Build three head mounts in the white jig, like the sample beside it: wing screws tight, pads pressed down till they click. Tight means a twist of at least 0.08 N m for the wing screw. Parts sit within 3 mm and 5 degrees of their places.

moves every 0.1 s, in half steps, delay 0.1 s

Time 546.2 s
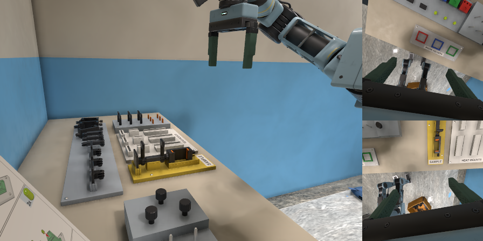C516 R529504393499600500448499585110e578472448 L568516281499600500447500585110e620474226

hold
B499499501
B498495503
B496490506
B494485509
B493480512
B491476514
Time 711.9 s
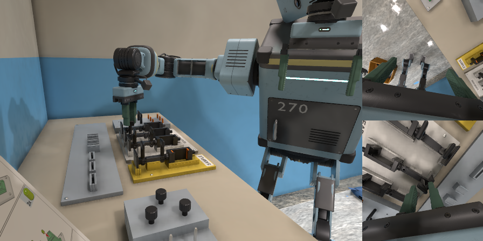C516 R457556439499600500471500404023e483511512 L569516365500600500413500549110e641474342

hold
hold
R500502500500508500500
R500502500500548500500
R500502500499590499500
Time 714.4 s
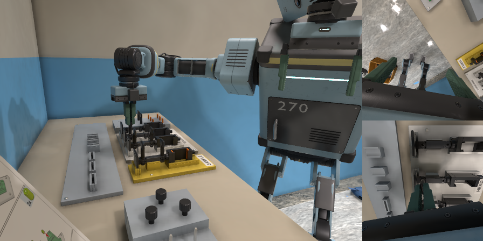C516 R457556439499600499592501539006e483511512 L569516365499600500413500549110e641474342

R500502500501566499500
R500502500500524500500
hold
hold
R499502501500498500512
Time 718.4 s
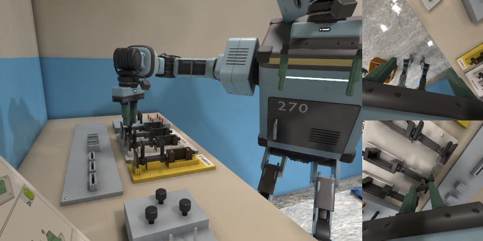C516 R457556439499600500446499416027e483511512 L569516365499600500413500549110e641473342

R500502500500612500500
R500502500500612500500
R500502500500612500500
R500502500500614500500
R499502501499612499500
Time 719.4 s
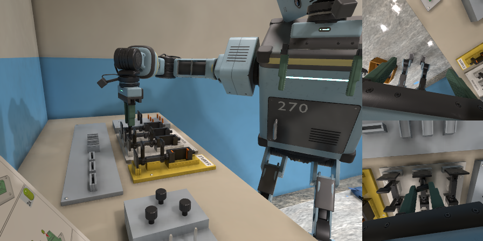C516 R457556439499600500468500595027e483512512 L569516365499600500413500549110e641473342

R499502501500612500500
R500502500500614500500e499494501
R500502500500612500500
R499502501499612499500
R499502501499612499500
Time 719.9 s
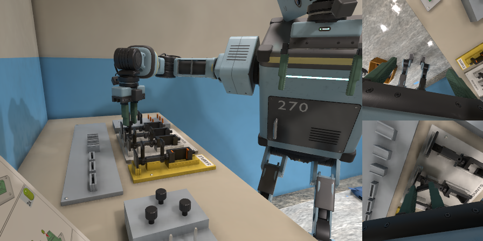C516 R457556439499600500568501574027e483511512 L569516365499600500413500549110e641473342

R500502500500614500500
R500502500501606499500
R500502500500564500500
R500502500500522500500
hold
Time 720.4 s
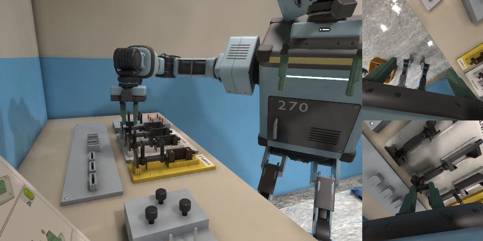C516 R457556439499600500600501501027e483511512 L569516365500600500413500549110e641473342

hold
R499502501500500500510
R499502501500500500507
hold
hold
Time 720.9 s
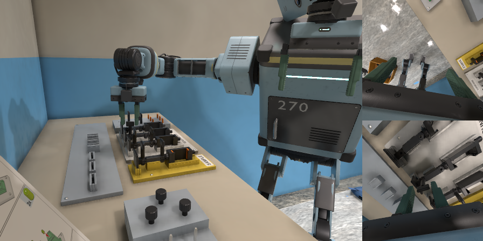C516 R457557439499600500600501499035e483511512 L569516365499600500413500549110e641473342

R501500499500492500500
R501500499500452500500
R500500500500410500500
R500498500500390500500
R500498500500388500500
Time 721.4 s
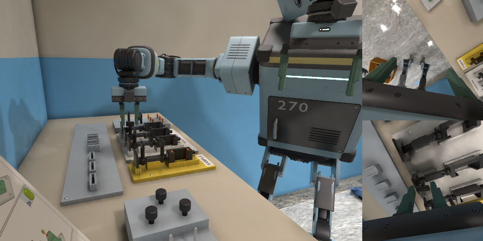C516 R457557439499600500594501534034e483511512 L569516365499600500413500549110e641473342

R500500500500388500500
R500502500501388501500
R500500500501388501500
R500500500500388500500
R500500500500388500500
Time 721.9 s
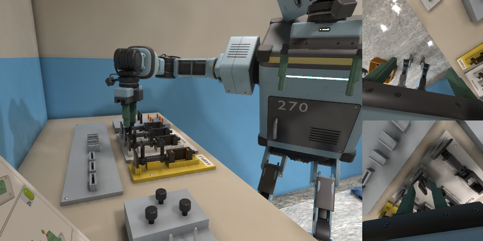C516 R457556439499600500515500599034e483512512 L569516365500600500413500549110e641473342

R500500500501388501500
R500500500501386501500
R500500500501386501500
R500500500500388500500
R500500500500388500500
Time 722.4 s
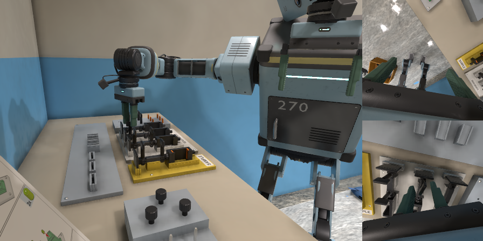C516 R457556439499600500420499560034e483512512 L569516365500600500413500549110e641473342

R500500500501388501500
R500500500501388501500
R500500500501388501500
R500500500501388501500e499494501
R500500500500388500500
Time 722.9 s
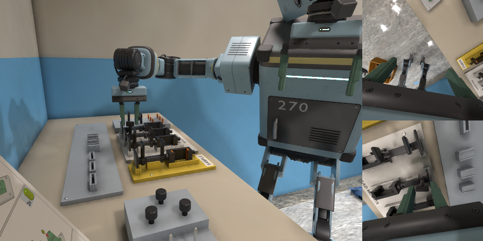C516 R457556439499600500413499450034e483512512 L569516365500600500413500549110e641473342

R500500500500388500489
R500500500500388500500
R500500500501394501474
R500500500501434501500
R500500500500478500500
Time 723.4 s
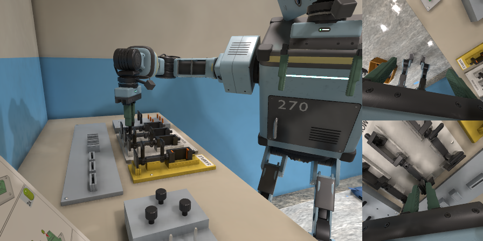C516 R457556439499600500490500401009e483512512 L569516365500600500413500549110e641473342

hold
R500500500500508500500
R500500500500548500500
R500500500500590500500
R500500500500608500500
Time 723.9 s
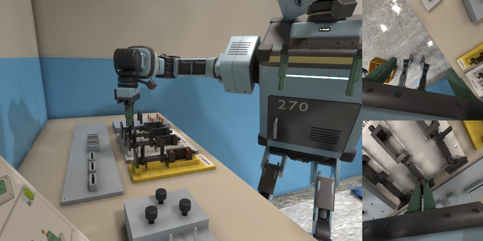C516 R457556439499600500484500401006e483512512 L569516365499600500413500549110e641473342

R500500500500612500500
R500500500499612499500
R500500500499612499500
R500500500500614500500
R500500500500612500500
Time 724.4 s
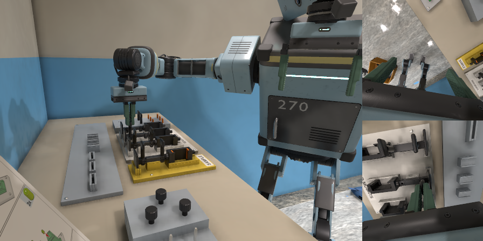C516 R457556439499600500406499465006e483512512 L569516365499600500413500549110e641473342

R500500500500612500500
R500500500499612499500e501494501 Le501500501
R500500500499612499500
R499502501500618500500
R500500500500616500500
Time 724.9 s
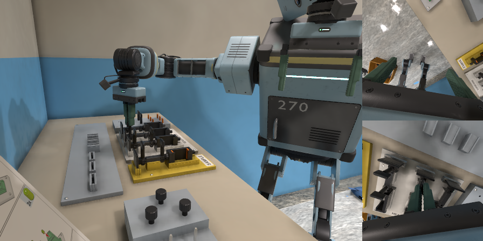C516 R457557439499600500423500564006e483511512 L569516365499600500413500549110e641473342

R500500500500612500500
R500502500500612500500
R500502500499612499500
R499500501499612499500
R499502501499612499500
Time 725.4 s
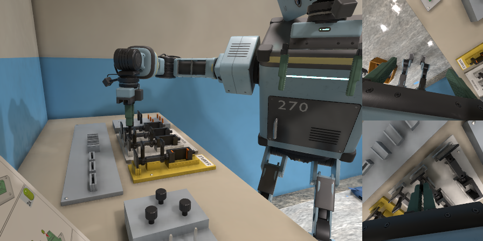C516 R457557439499600500531501595006e483512512 L569516365499600500413500549110e641473342

R500502500500612500500
R500502500500614500500
R500502500500614500500
R500502500500604500500
R500502500500564500500
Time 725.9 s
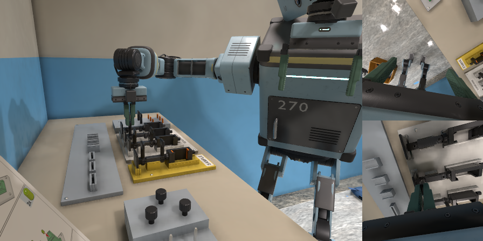C516 R457557439499600500598501518006e483512512 L569516365499600500413500549110e641473342

R499500501500522500500
hold
hold
R500502500500500500512
hold
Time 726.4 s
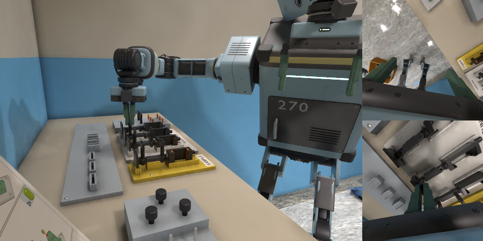C516 R457557439499600500600501500006e483512512 L569516365499600500413500549110e641473342

hold
hold
R500498500500492500516
R500498500500452500500
R500500500500410500500
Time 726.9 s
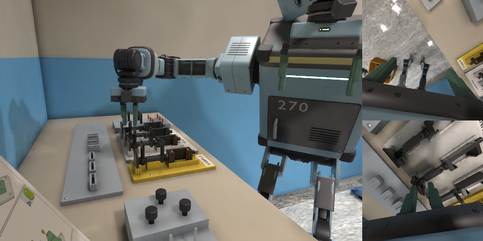C516 R457557439499600500600501502032e483512512 L569516365500600500413500549110e641473342

R500500500501392501500
R500500500501388501500
R500500500500388500500
R500500500500388500500
R500500500500388500500
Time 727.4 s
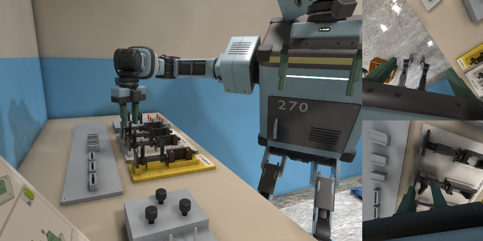C516 R457557439499600500555501584034e483512512 L569516365499600500413500549110e641473342

R500500500501388501500
R500500500501388501500
R501500499500388500500
R501500499500388500500
R500500500501388501500
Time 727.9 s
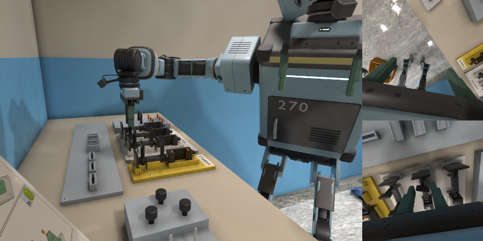C516 R457557439499600500453500588034e483513512 L569516365500600500413500549110e641473342

R500500500501388501500
R500500500500388500500
R500500500500388500500
R500500500501388501500
R499500499501386501500
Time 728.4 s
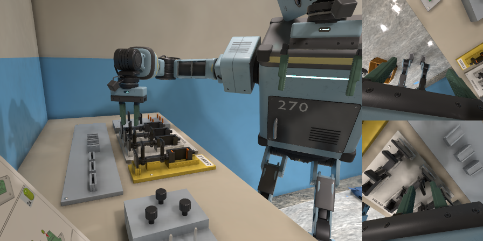C516 R457557439499600499400499501034e483513512 L569516365500600500413500549110e641473342

R499500499501386501500e497492500
R500500500500388500500
R501500501500388500500
R500500500501388501500
R500500500501396501466
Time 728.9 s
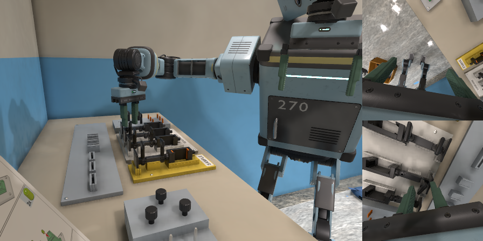C516 R457557439499600500451499413034e483512512 L569516365499600500413500549110e641473342

R500500500500436500500
R500500500500478500500
R500502500500496500500
R500502500500508500500
R500502500500548500500
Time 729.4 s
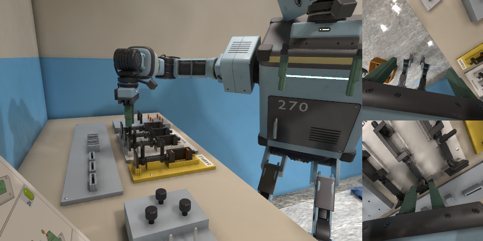C516 R457557439499600500500500400027e483512512 L569516365500600500413500549110e641473342

R500502500500590500500
R500502500499608499500
R500502500499612499500
R500502500499612499500
R500502500499614499500
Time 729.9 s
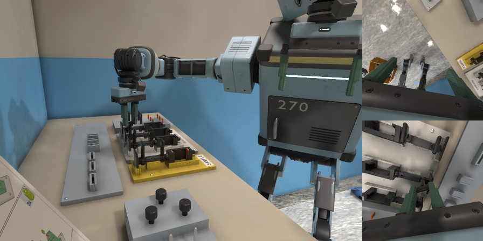C516 R457557439499600500430499429027e483513512 L569516365499600500413500549110e641473342

R500502500499614499500
R500502500499612499500
R500502500499612499500e497492500
R500502500499612499500
R501502499500612500500
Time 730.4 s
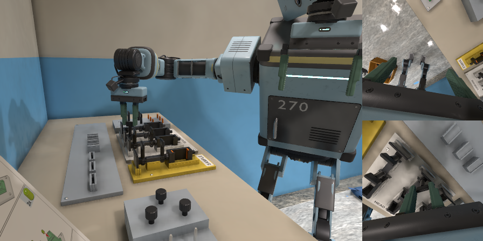C516 R457557439499600500404499528027e483512512 L569516365499600500413500549110e641472342

R500502500499612499500
R500502500499612499500
R500502500499614499500
R500502500499612499500
R500502500499612499500
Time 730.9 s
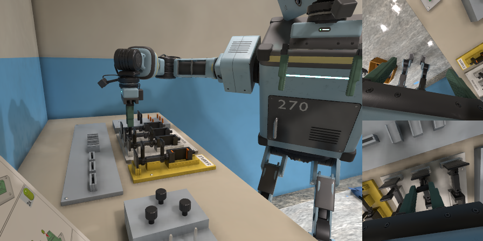C516 R457557439499600500489500599027e483512512 L569516365500600500413500549110e641472342

R500502500499612499500
R500502500499612499500
R500502500499614499500
R500502500500614500500
R500502500500612500500
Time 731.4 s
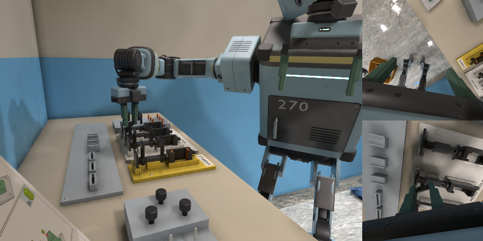C516 R457557439499600500582501557027e483513512 L569516365499600500413500549110e641472342

R500502500499604499500
R500502500499564499500
R500502500500522500500
hold
hold
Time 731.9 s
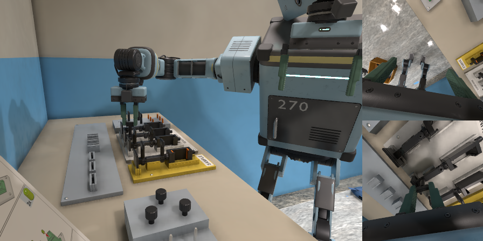C516 R457557439499600500600501499027e483513512 L569516365499600500413500549110e641472342

R500502500501500499510
R500502500501500499507
R499500499
hold
R500500500500492500500
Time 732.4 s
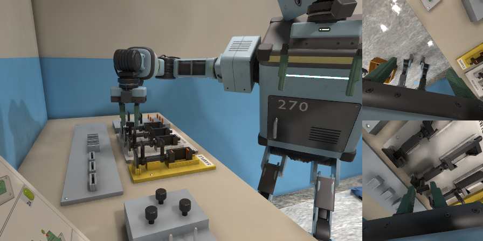C516 R457557439499600500600501499034e483512511 L569516365500600500413500549110e641472342

R500500500500452500500
R500500500500410500500
R500498500500392500500
R500498500500388500500
R500500500500386500500
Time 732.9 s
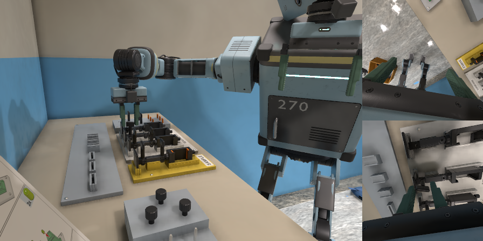C516 R457557439499600500585501553034e483512511 L569516365500600500413500549110e641472342

R500502500500386500500
R500500500500388500500
R500498500500388500500
R500500500500388500500
R500500500501388501500
